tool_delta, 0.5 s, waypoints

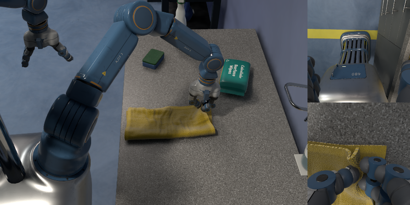R 168 985 969, -8 100 0, 100 8 1, 0, tips 0 -11 112, 15 10 114, -15 10 115. L -364 776 986, 0 100 0, 100 0 10, 115, tips 0 72 116, 15 -71 117, -15 -71 117. Camera 1036, -1 71 71, 100 1 0

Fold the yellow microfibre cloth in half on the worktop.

R496506516501500502500t500504498i500498499m500496498 L500500500
